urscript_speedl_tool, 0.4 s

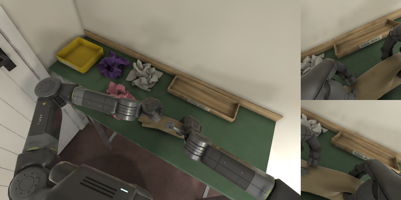R 156 710 292, -24 96 17, 48 -4 88, 19, tips 16 32 123, 23 67 125, 6 65 125, -10 43 56, -22 42 51. L 56 710 349, 27 95 -12, -49 3 -87, 13, tips 16 -37 122, 23 -65 125, 6 -65 124, -10 -42 60, -21 -40 54. Base. Camera 775, 3 85 52, 100 -4 0

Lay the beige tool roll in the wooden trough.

speedl(in_tool([-0.007, 0.044, -0.038, -0.02, 0.01, -0.01]), a=5) # right
rq_move(245) # right
set_thumb([0.000, 0.000, 0.000]) # right
set_index([0.000, 0.000, 0.000]) # right
set_middle([0.000, 0.000, 0.000]) # right
set_ring([0.000, 0.000, 0.000]) # right
set_little([0.000, 0.000, 0.000]) # right
speedl(in_tool([0.025, -0.045, -0.027, 0.03, -0.01, 0.01]), a=5) # left
rq_move(249) # left
set_thumb([-0.001, -0.001, 0.003]) # left
set_index([0.001, 0.006, 0.001]) # left
set_middle([0.000, 0.006, 0.001]) # left
set_ring([0.000, 0.001, 0.007]) # left
set_little([-0.001, 0.001, 0.004]) # left
set_base([0.000, 0.000, 0.000])
